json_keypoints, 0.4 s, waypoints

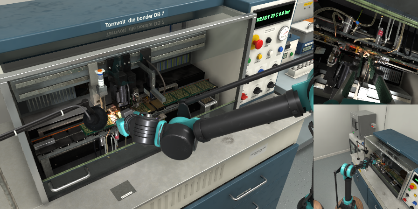R 850 283 154, 91 -5 -42, 0 99 -12, 18. Camera 54 613 802, 69 -44 -57, -54 -84 -1
{"arm": {"points": [740.8, 288.9, 203.9, 849.6, 264.0, 156.0, 849.5, 301.3, 151.3]}}

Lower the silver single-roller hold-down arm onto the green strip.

{"arm": {"points": [741.4, 288.5, 204.3, 850.3, 272.4, 155.5, 850.2, 292.2, 153.0]}}
